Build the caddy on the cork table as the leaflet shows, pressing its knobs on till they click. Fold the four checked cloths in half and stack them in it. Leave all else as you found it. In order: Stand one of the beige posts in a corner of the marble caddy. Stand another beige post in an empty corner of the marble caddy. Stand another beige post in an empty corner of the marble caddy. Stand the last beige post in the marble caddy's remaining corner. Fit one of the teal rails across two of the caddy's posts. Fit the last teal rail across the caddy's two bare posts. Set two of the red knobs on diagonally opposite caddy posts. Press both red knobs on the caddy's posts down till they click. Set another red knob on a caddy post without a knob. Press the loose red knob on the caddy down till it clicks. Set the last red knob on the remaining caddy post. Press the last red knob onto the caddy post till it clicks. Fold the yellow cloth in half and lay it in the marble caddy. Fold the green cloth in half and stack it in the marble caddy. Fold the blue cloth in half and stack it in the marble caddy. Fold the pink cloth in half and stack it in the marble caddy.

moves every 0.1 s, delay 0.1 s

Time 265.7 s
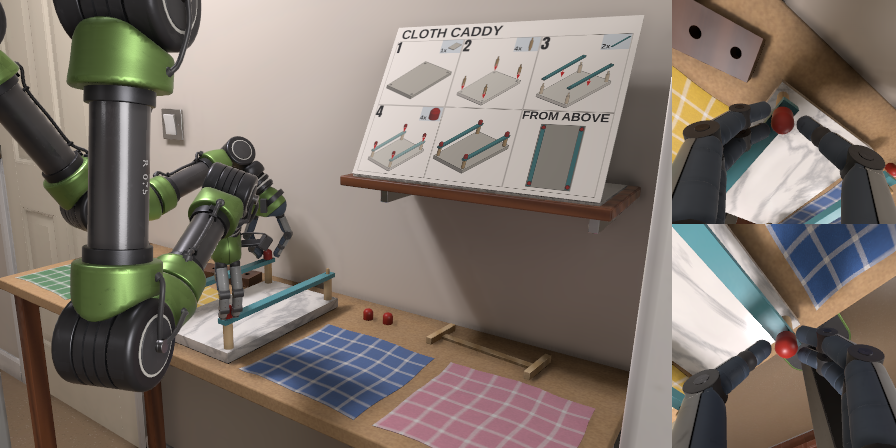C514 R450601489500600500536500407024t500479645i512520647m488520647e438573393 L459602576500600500600500491025t500521646i512479647m488479647e385561514

hold
hold
Rt500504500i500495500m500495500 Lt500496500i500506500m500505500
Rt500505500 Lt500495500
Ri500494500m500494500 Lt500495500i500506500m500505500
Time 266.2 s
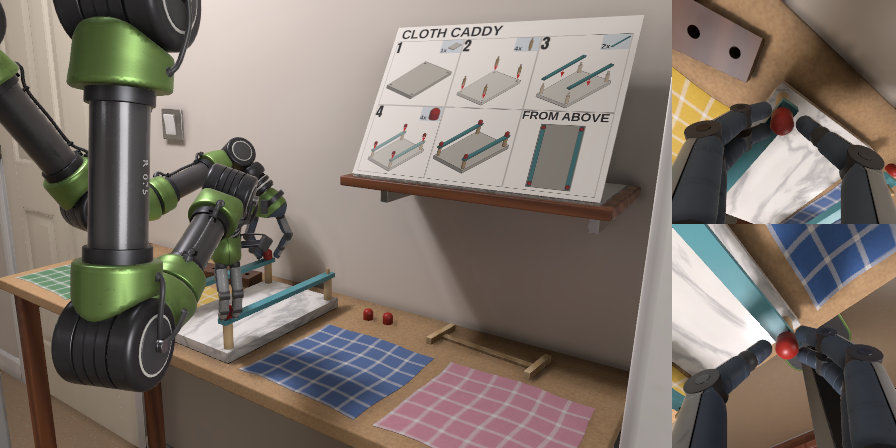C514 R450602489500600500536500407020t500481645i512518647m488518647e438573393 L460602576500600500600500491021t500519646i512481647m488481647e385561514

Rt500505500i500494500m500494500 Lt500495500i500507499m500506500
Rt500501500i500499500m500499500 Lt500499500i500502499m500506500
Rt500506498i500495498m500495498 Lm500503499
Rt500512495i500491496m500491496 Lt500493497i500506498m500504498
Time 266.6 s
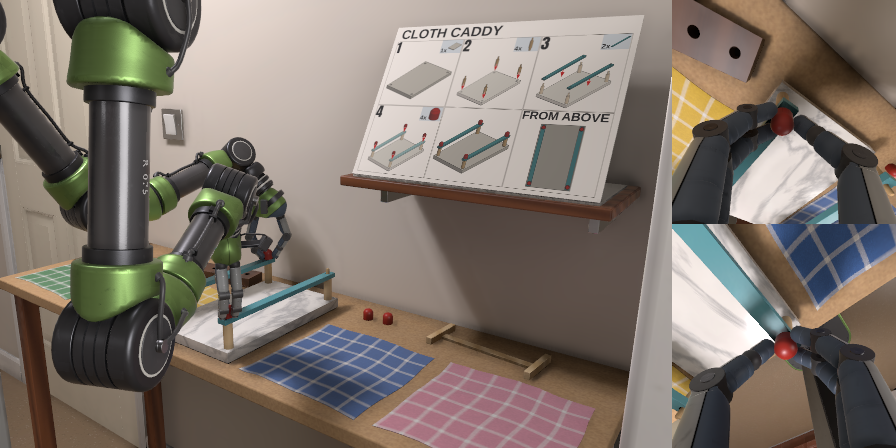C514 R450602489500600500536500407015t500483646i512515647m488515647e438573393 L460602576500600500600500491014t500517646i512485647m488486647e385561514

Rt500516492i500487494m500487494 Lt500486494i500510496m500507496
Rt500515493m500488495
Rm500487495 Li500510497m500508497
Lt500490496
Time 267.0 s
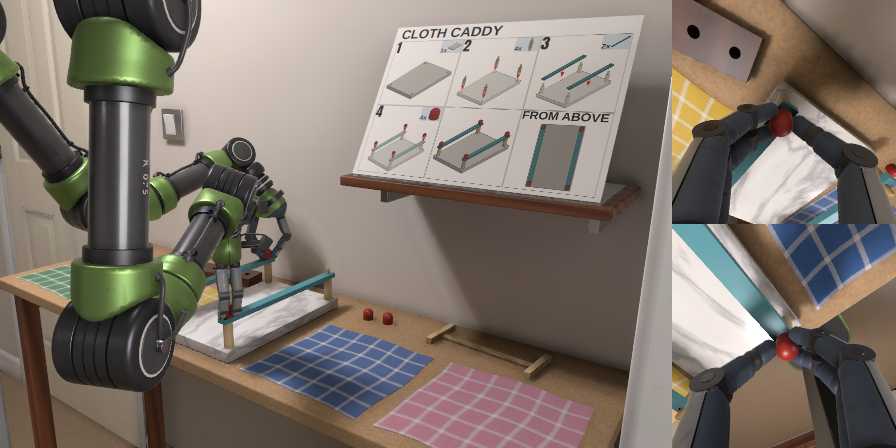C514 R450602489500600500536500407011t500486644i512513646m488514646e438573393 L460602576500600500600500491011t500514645i512486647m488486646e385561514

Ri500488496
hold
hold
R499499499 L499498499
R499498499 L499497499
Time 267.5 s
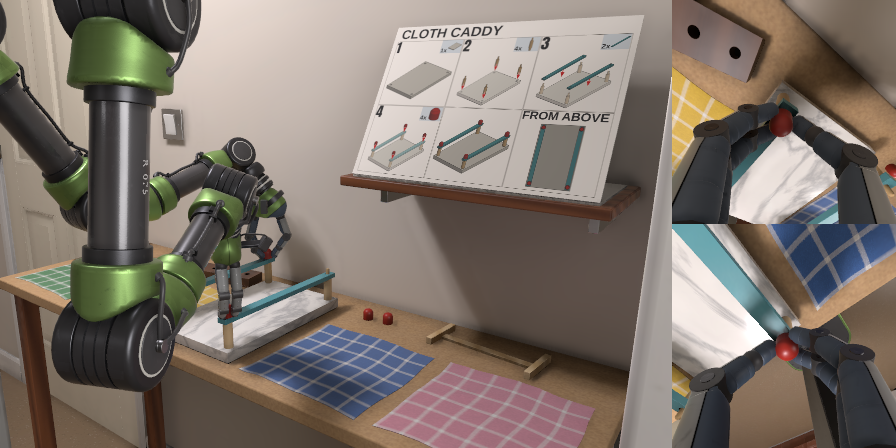C514 R450602489500600500536500407011t500486644i512513646m488514646e438573393 L460602576500600500600500491011t500514645i512486647m488486646e385561514

R499496499 L499496499
R499496500 L500496499
L500496499
R500498500
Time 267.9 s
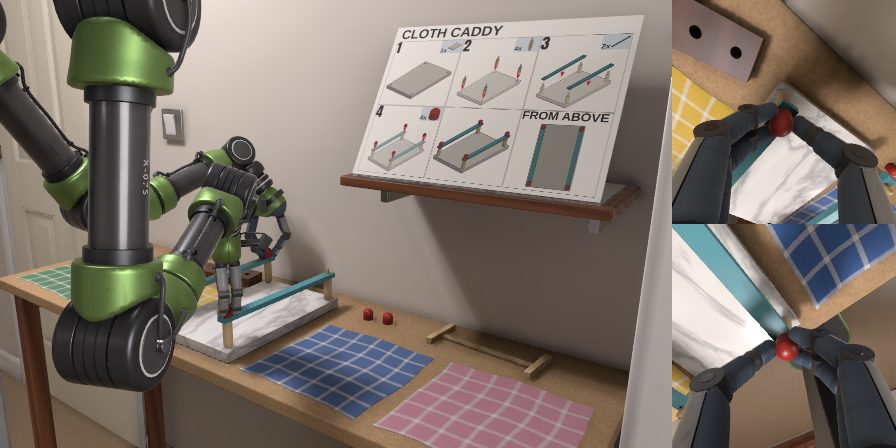C514 R450601489500600500536500407011t500486644i512513646m488514646e438573393 L459601576500600500600500491011t500514645i512486647m488486646e385561514

hold
hold
hold
R499501499 L499500499
R499502499 L499502499
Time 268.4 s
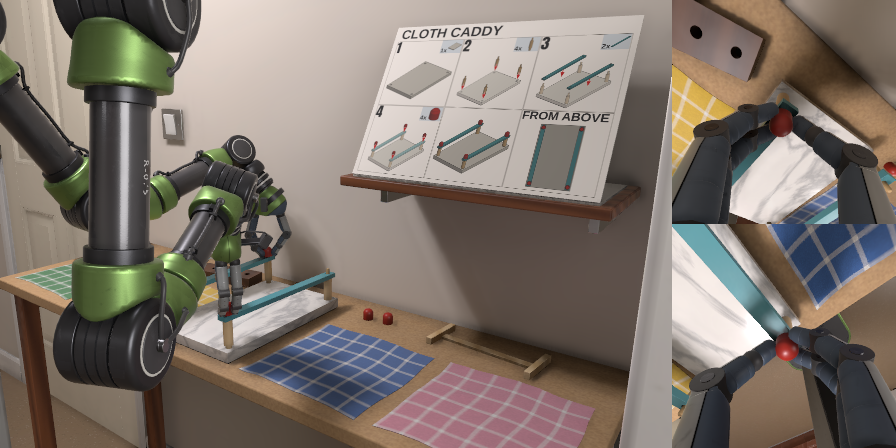C514 R450601490500600500536500407011t500486644i512513646m488514646e438573393 L460601576500600500600500491011t500514645i512486647m488486646e385561514

R499504499 L499503499
R499504499 L499504499
R499504499 L500503499
R500504499 L500503500
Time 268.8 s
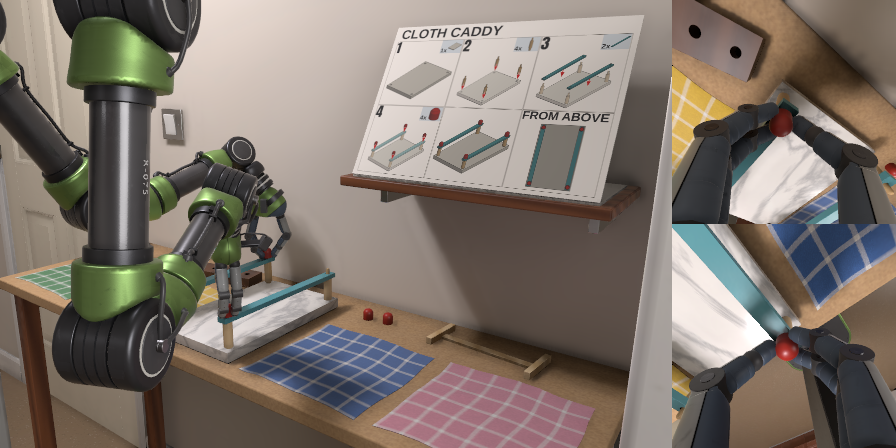C514 R450602490500600500536500407011t500486644i512513646m488514646e438573393 L459602576500600500600500491011t500514645i512486647m488486646e385561514

hold
hold
L499501499
hold
Li500511496m500509497
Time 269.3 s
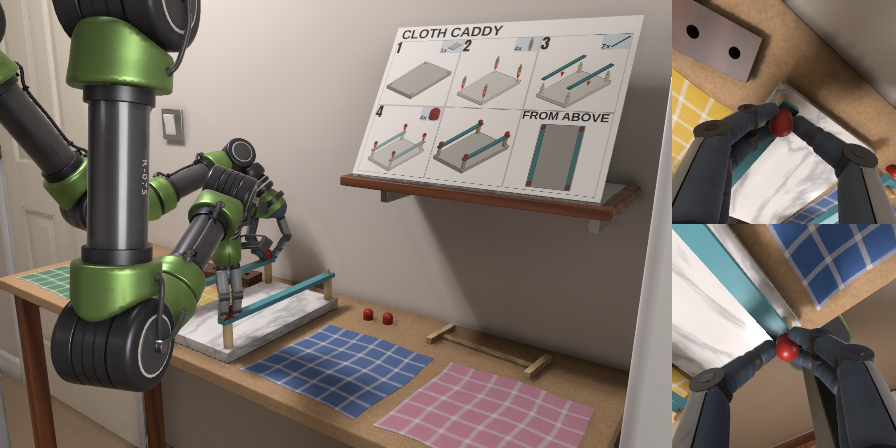C514 R450602490500600500536500407011t500486644i512513646m488514646e438573393 L460603576500600500600500491011t500514645i512487647m488487646e385561514

Lt500488495i500512495m500510496
Rt500507498i500494498m500493498 Lt500494498i500506498m500505498
Rt500499500i500499500m500499500 Lt500499500i500499500m500500501
Rt500499500i500502500m500501500 Lt500501500i500498500m500498500
Rt500498500i500503500m500503500 Lt500503500i500497500m500497500
R499501499t500497500i500504500m500505500 Lt500504500i500496500m500495500
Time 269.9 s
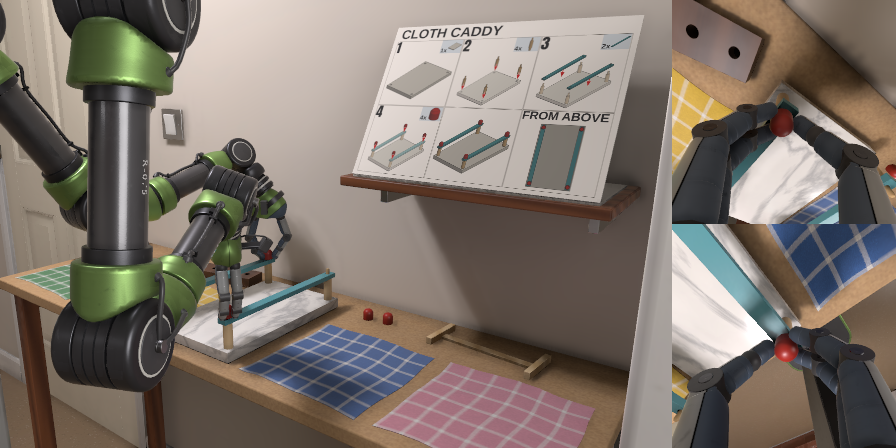C514 R450603490500600500536500407014t500484645i512514647m488515646e438573393 L460603576500600500600500491014t500516645i512485647m488486646e385561514

Rt500492500i500510500m500510500 Lt500508500i500490500m500490501
Rt500490501i500512500m500512501 Lt500508500i500490500m500487501
Rt500493501i500509500m500512501 Li500493500m500487501
Ri500504500m500510501 Lm500488501
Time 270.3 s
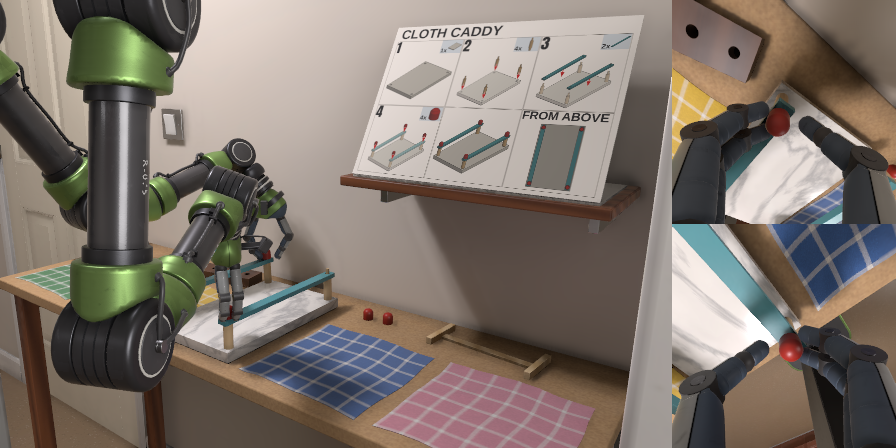C514 R450603490500600500536500407031t500476645i512524647m488522646e438573393 L460603576500600500600500491029t500524645i512476647m488479645e385561514

Lm500490501
Ri500499500m500505501
Rm500498500 Lm500495502
Rm500496500 Lm500497502
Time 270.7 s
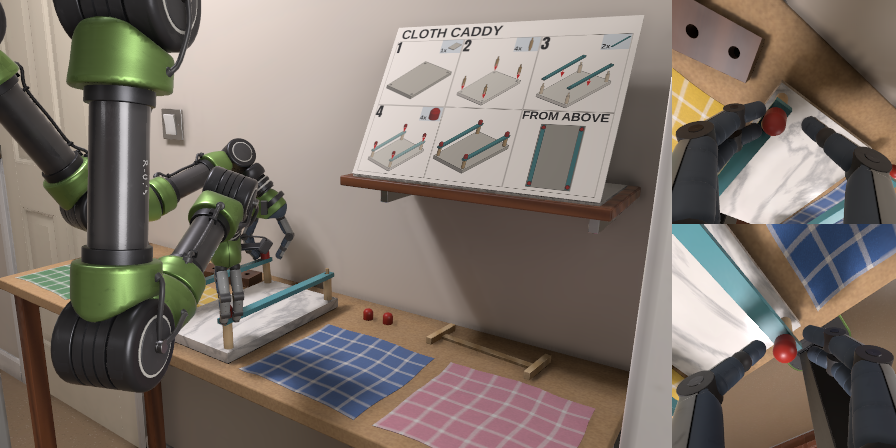C514 R450603489500600500536500407037t500474646i512526647m488530647e438573393 L460603576500600500600500491036t500526645i512475647m488471646e385561514

Rm500495500 Lm500498502
Lm500499501
Lm500500501
Lm500501501
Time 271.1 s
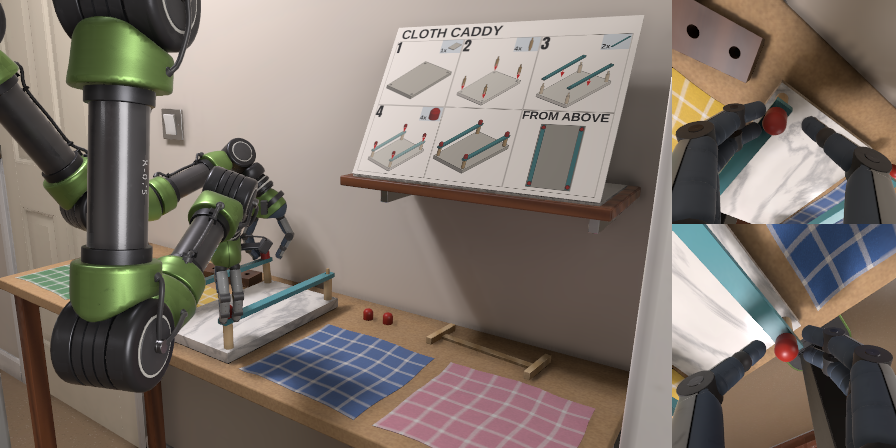C514 R450603489500600500536500407035t500474646i512525647m488526647e438573393 L460603576500600500600500491036t500526645i512475647m488471647e385561514

Lm500502501
hold
Lm500502501
hold
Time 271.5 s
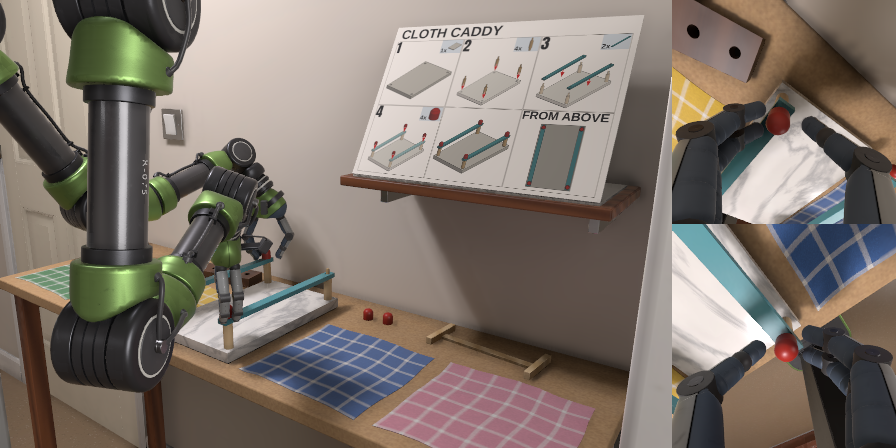C514 R450603489500600500536500407034t500474646i512525647m488525647e438573393 L459603576500600500600500491035t500526645i512475647m488473647e385561514

Lm500501500
hold
hold
R499497499 L499496499
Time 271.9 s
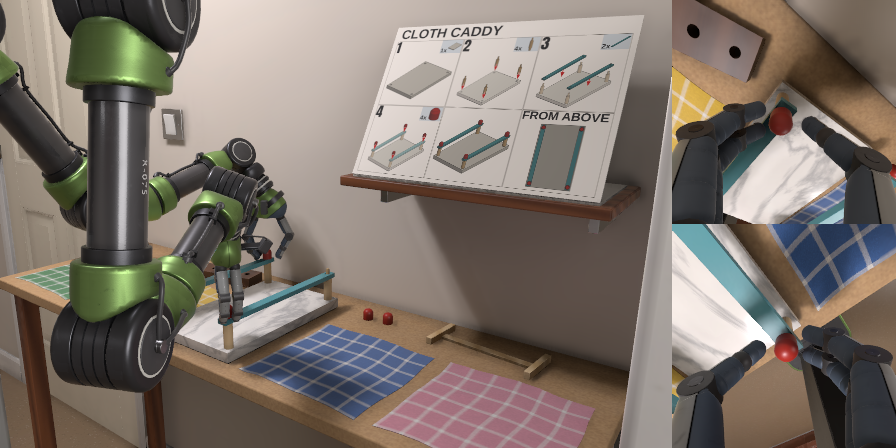C514 R450603489500600500536500407034t500474646i512525647m488525647e438573393 L459603576500600500600500491034t500526645i512475647m488475647e385561514

R499493499 L499489499
R499488499 L499481498
R499486498 L499474497
R500483498 L505475490500500499500
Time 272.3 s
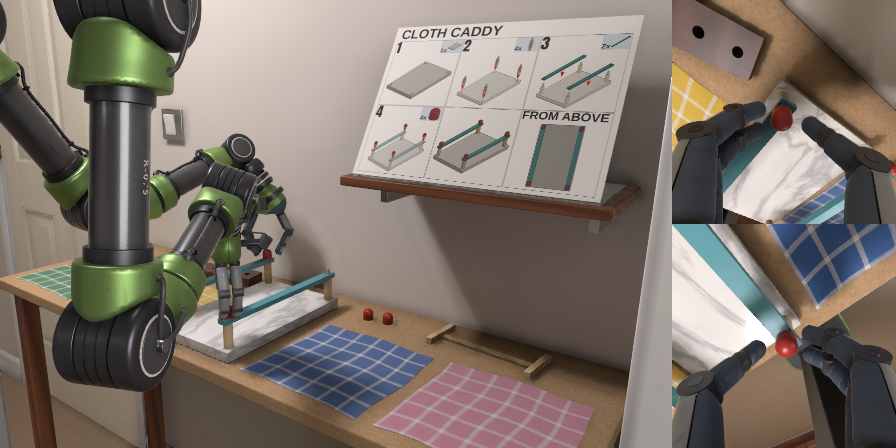C514 R450601489500600500536500407034t500474646i512525647m488525647e438573393 L459599576500600500600500491034t500526645i512475647m488475647e385561514

R500482498 L513479481501499497500
R503482495500499500500 L523487470501499495500
R507484491501498500500 L530493461501499494500
R513488486502497500500 L536496456501499493500
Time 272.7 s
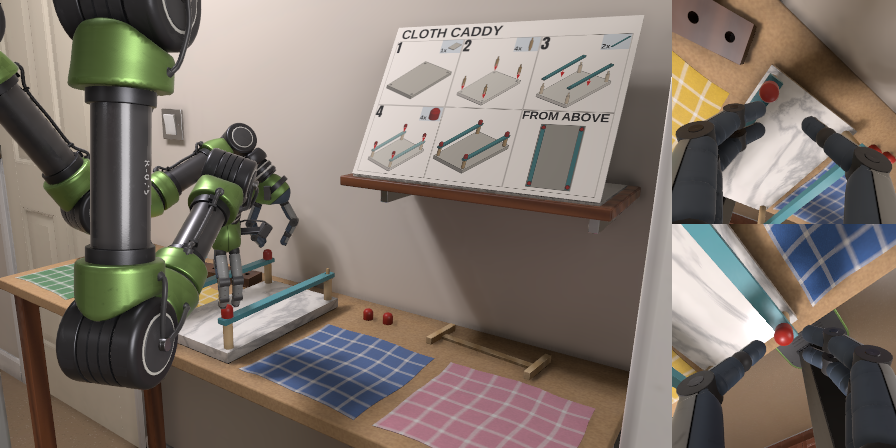C514 R451595489500600500537500407034t500474646i512525647m488525647e438573395 L464593570504600501600496492034t500526645i512475647m488475647e386562512

R518493482502496500500 L541498453502498493500
R522496479502495499500 L545502453502498493500
R525497476502494499500 L548504454501498493500
R528498474503493499500 L549506456501497493500
